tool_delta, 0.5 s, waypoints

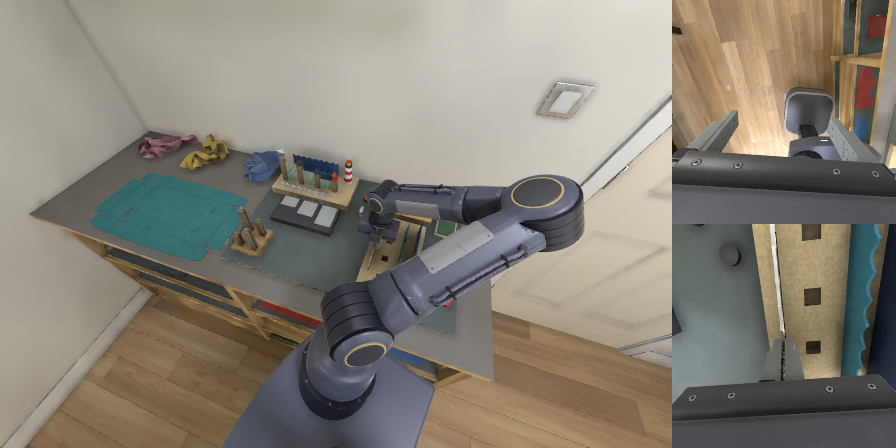R 126 672 453, 2 100 5, 93 0 -35, 2. L -587 249 -45, 0 100 0, 54 0 84, 110. Base. Head -57 51. Camera 746, 0 78 62, 100 0 0

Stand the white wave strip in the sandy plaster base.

R496501508500500499498 L500500500500500500500 B500500500
